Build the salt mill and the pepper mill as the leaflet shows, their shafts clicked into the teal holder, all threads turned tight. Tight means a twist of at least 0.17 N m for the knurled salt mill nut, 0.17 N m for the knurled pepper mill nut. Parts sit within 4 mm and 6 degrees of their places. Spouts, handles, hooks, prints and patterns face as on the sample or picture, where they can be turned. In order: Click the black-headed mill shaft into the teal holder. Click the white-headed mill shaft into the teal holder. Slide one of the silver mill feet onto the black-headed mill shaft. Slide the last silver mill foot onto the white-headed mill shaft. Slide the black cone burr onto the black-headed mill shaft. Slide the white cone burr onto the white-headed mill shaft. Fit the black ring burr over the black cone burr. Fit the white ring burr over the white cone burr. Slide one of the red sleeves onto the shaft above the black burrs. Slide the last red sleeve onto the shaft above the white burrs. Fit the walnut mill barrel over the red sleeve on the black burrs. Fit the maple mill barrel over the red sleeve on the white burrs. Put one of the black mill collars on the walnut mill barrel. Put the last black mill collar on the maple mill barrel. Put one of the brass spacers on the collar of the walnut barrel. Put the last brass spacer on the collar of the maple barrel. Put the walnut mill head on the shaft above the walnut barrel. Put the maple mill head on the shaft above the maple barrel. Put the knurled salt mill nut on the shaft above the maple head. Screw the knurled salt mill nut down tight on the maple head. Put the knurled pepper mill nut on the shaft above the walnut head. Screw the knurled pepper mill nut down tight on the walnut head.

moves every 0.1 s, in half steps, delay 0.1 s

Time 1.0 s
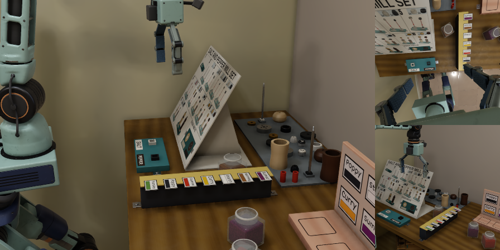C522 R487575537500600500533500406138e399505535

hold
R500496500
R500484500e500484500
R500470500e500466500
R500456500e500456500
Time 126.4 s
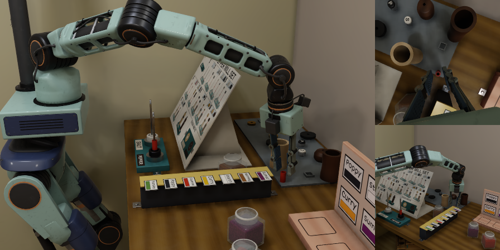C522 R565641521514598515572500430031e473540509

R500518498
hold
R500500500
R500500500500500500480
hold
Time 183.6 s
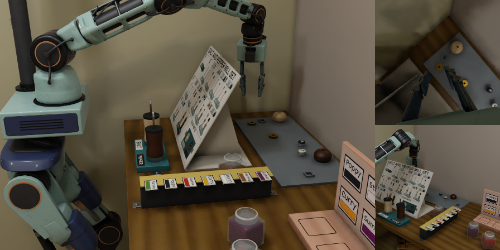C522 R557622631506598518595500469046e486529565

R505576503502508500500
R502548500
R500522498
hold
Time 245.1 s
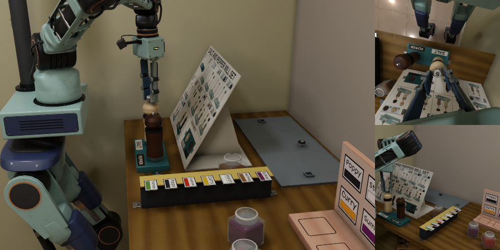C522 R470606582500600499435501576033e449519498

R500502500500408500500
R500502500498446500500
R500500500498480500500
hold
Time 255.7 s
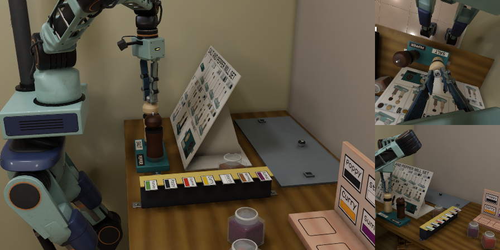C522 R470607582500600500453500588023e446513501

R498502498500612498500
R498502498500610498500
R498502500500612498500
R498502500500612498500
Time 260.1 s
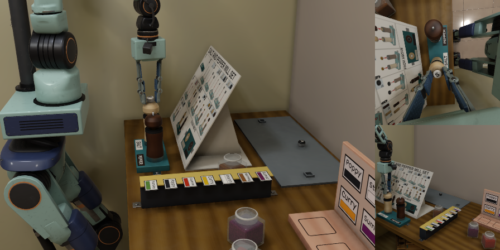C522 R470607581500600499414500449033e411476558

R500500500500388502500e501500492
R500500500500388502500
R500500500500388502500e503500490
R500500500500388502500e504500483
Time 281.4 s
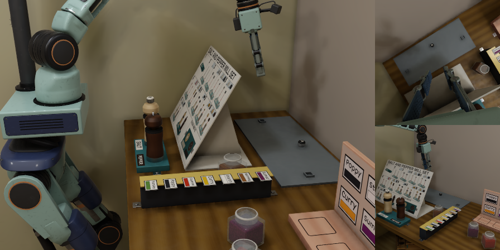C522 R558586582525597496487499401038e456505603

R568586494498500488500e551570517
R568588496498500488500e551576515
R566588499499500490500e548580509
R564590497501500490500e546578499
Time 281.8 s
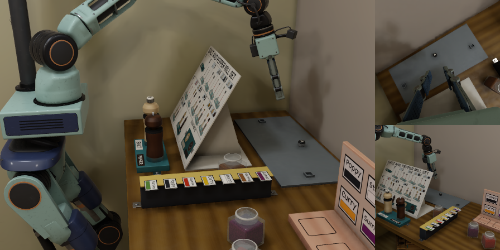C522 R575607581532595496488499401038e471526606

R562590495501500490500e543572490
R556592496499500490500e540568484
R550592497499500490500e534566483
R530580500e523556491
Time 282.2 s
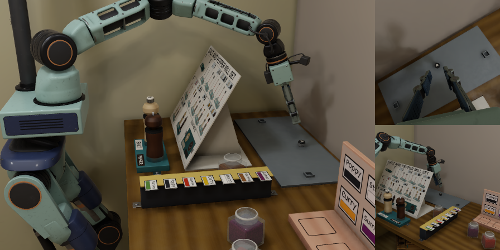C522 R587625580536593495488499401038e479538603

R512562500
R504534501499500496500
R500510500
hold
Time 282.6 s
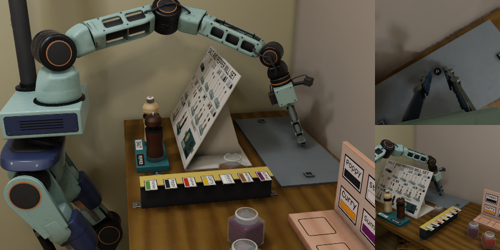C522 R591639580539592495488499401038e482548602

hold
R506510501
R510520501
R508522499
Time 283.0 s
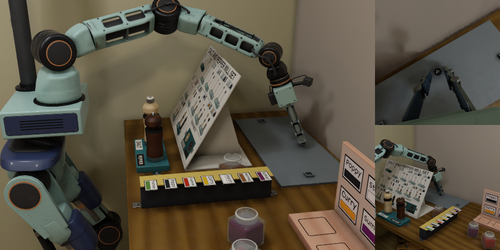C522 R591639580539592495488500401038e482548602

R504518499
R500510500
hold
R500500500
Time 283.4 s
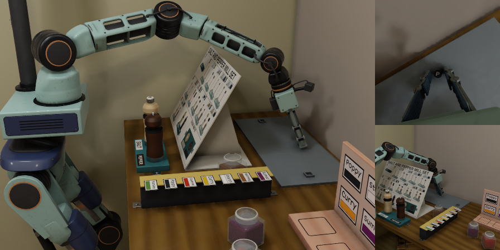C522 R592643580539592495488499401038e483551601

R500500500500500500462
R500500500
hold
hold
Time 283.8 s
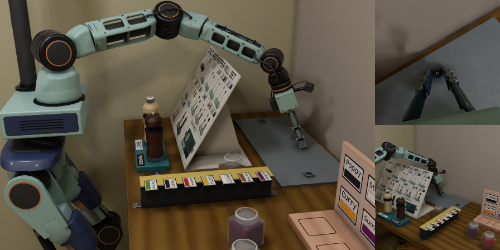C522 R592643580539592495488499401027e483551601

hold
hold
hold
hold
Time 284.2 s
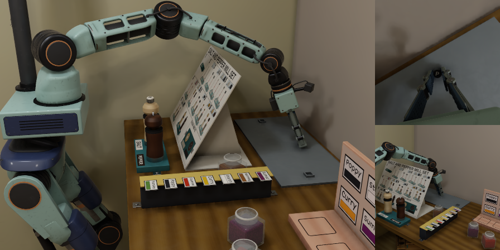C522 R592643580539592495488499401023e483551601

R500474500
R500444500500498500500
R496414501500490500500
R488400498500482500500
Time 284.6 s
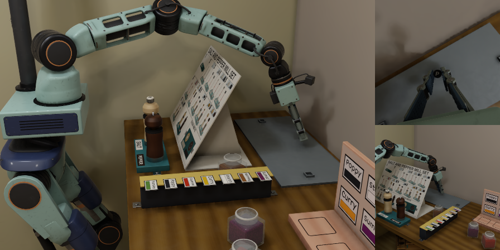C522 R592636580540592495490499401023e483548601

R475394494500476500500
R460396492500472502500e468426505
R450404489500470502500e463436511
R444406488500468502500e460432504
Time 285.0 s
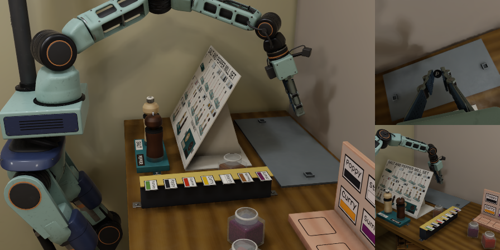C522 R586613579540592503508500400023e477532601

R437408485500466502500
R435410481500464502500
R431416482500464502500
R427418482500462502500
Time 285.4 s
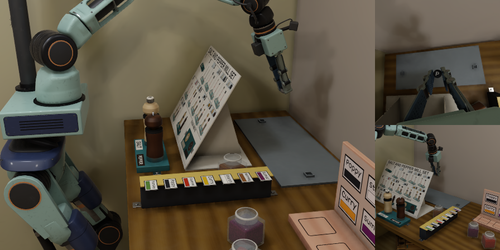C522 R572594575538592513533499406023e467515600

R422422481500462502500
R420428479500462502500
R416436478498462502500
R410444477498460502500
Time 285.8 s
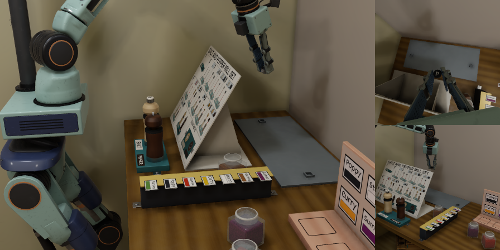C522 R555578571533592523558499419023e456500594

R406454477500460502500
R402462476500460502500e437448455
R397474474500462502500e435452453
R395486475500462502500e437460453
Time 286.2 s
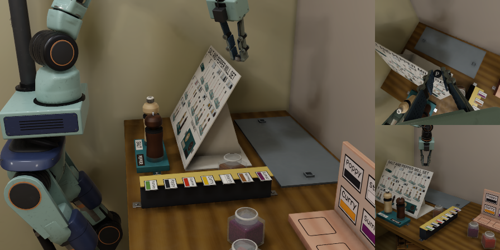C522 R534569566525592531579499439023e442488585

R393498475498460502500e436466451
R393506473498460502500e436470449
R391516473498462502500e435474445
R391526473498462502500e437480438
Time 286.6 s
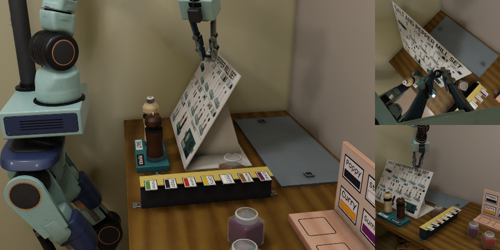C522 R511569561516592536593498464023e427480574

R395534475498464502500e440486436
R397542474498464502500e442490434
R402552476500466502500e454496444
R412560476500468502500e475500469
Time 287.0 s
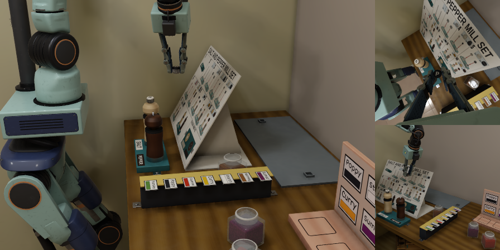C522 R489578556505592539599499490023e413476559

R428574480498470502500e521502521
R446584488498472502500e571506573
R471580494498480500500e597516585
R492562497498488500500e586520562
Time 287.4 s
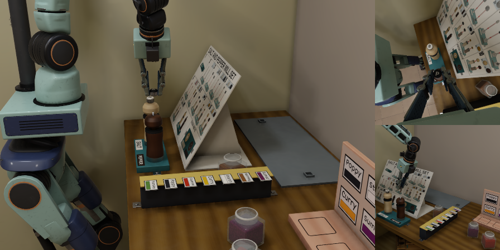C522 R475594552496592539599499511023e417477562

R497536496e551516529
R500514498
hold
hold
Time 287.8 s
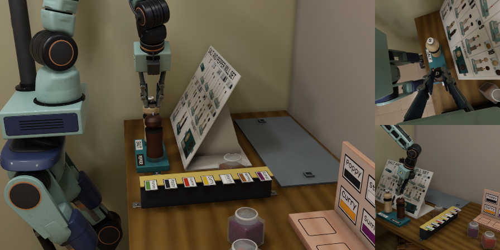C522 R474601552495592538599500514023e429480571

hold
hold
R503500495
R505504491500500498500
R503512493
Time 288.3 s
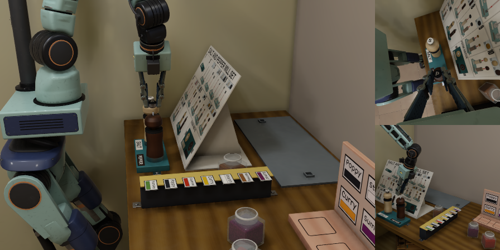C522 R474601551495592538599500514023e429480571

R500520498
R500524500
R500520500
R500510500
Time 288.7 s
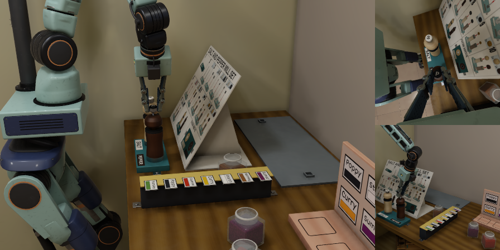C522 R475605551495592538599499515023e435482573

hold
hold
R500504500500500500510
hold
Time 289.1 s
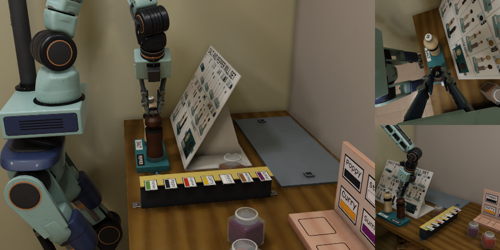C522 R475605551495592538599499515023e435482573

hold
hold
R500498500492500499500
R500498500477500497500
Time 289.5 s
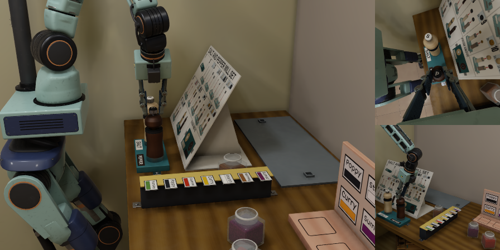C522 R475606551495592538599499515033e435482573

R496498503467500495500e407472483
R496498503463500495500e398472448
R496498501463500497500
R500498502467500497500e435490398
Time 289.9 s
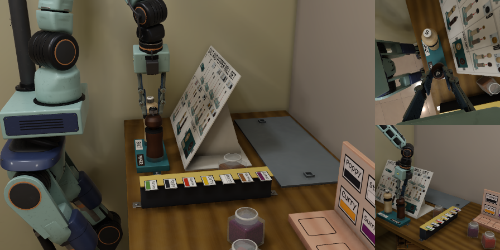C522 R474605551498598518599500515033e419477568

R505500503473488494500
R506498499483464494500
R502498500494436499500
R500498500500410502500e496504474
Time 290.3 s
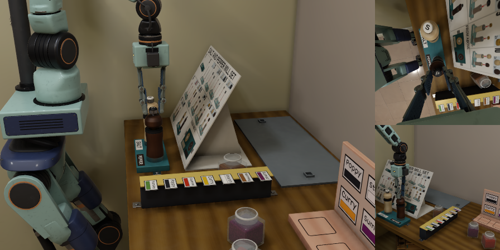C522 R475605552501600500596499527033e409476553

R500500498500400502500
R500500498500414502500
R500500500500436502500e499506462
R500500500500468500500
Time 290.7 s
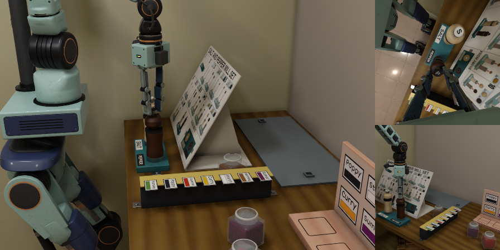C522 R475605552500600499559500580033e409477545

hold
hold
hold
R500500502500502500495
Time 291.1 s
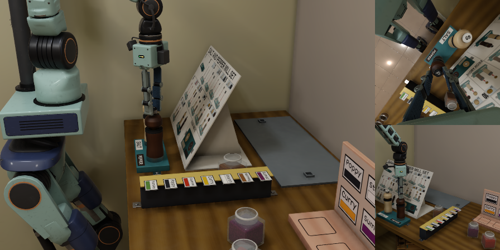C522 R475605552501600499547500588033e408478542

R501500504500500500467
R500500502500500500500
hold
hold
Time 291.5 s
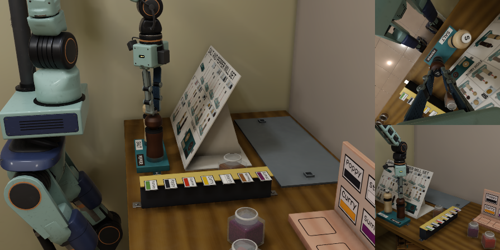C522 R475605552501600499548500588023e409478542

R500500500500506500500
R498500500500536500500e502494526
R498500500500572500500
R498500500500596500500e503492550
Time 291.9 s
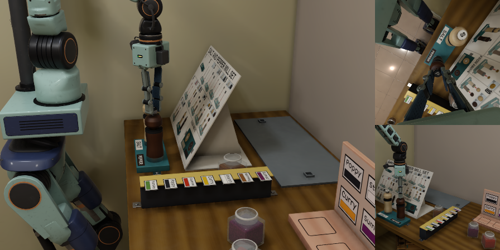C522 R475605552501600500563500578023e409477545

R500500500500608498500
R500500500500610498500
R500502500500612498500e503498522
R500502500500610498500
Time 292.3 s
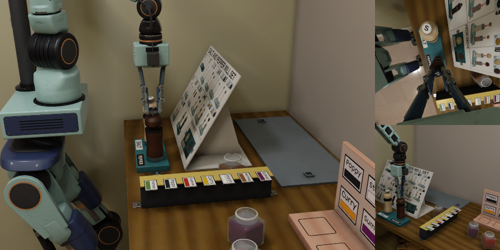C522 R475605552500600500600500509023e409476553

R500502502500610498500
R500502500500612498500
R500502500500612498500
R500502500500612498500e501500510
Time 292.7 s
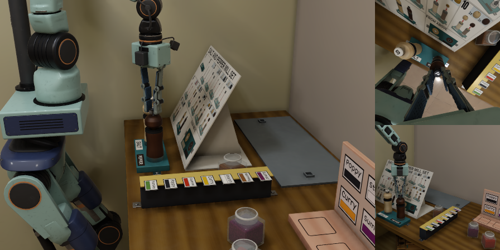C522 R474605552500600500567500426023e410476555

R500502500498612498500
R500502500498612498500
R502502500498610498500
R502502500500612498500
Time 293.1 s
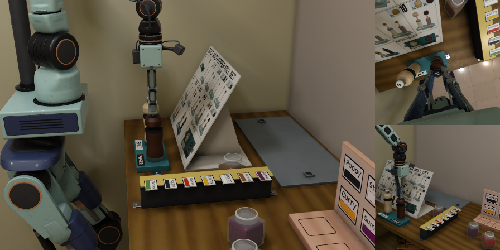C522 R474605552501600500500500400023e410476556

R502502500500612498500
R500502498498610498500
R500502498498612498500
R500502498498610500500
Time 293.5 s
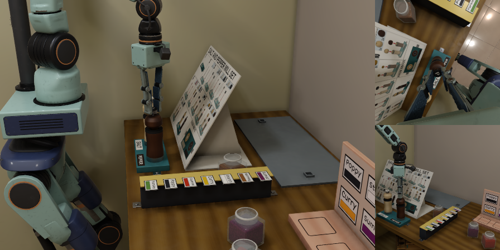C522 R474605552501600500426500433023e410476556

R500502498500610500500
R500502498498610498500
R500502498498612498500
R500502498498612498500
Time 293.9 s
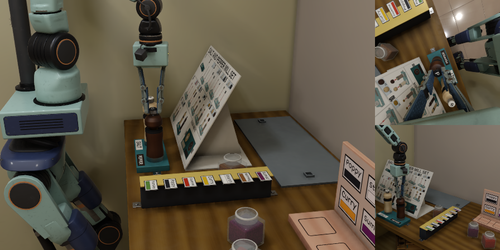C522 R475605552501600500400501509023e410476556

R500502498500612498500
R499502496500612498500
R500502498498610498500
R498502498498600500500
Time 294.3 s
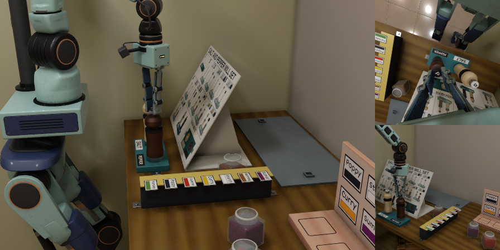C522 R475605552501600500440500580023e410476556

R498502498498586500510
R498502498498552500500
hold
R502500500500504500500
